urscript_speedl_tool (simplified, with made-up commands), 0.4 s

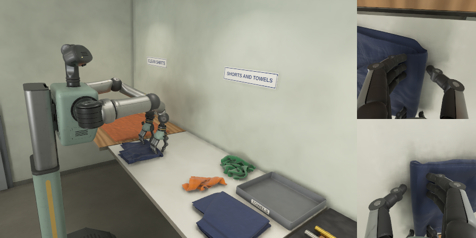R -104 692 1473, -11 99 -8, -82 -14 -56, 42, tips 0 -30 144, 23 29 147, 0 29 146, -23 29 146. L -211 694 1631, -11 99 -7, 83 13 55, 42, tips 0 31 145, 23 -29 147, 0 -29 147, -23 -29 147. Base. Camera 722, 1 30 95, 100 -5 0

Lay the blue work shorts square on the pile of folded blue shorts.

right: speedl(in_tool([-0.001, 0.002, 0.015, 0.00, 0.00, 0.00]), a=5)
right: rq_move(170)
right: set_thumb([0.000, 0.000, 0.000])
right: set_index([0.000, 0.000, 0.000])
right: set_middle([0.000, 0.000, 0.000])
right: set_ring([0.000, 0.000, 0.000])
left: speedl(in_tool([0.000, -0.001, 0.016, 0.00, 0.00, 0.00]), a=5)
left: rq_move(168)
left: set_thumb([0.000, 0.000, 0.000])
left: set_index([0.000, 0.000, 0.000])
left: set_middle([0.000, 0.000, 0.000])
left: set_ring([0.000, 0.000, 0.000])
set_base([0.000, 0.000, 0.000])
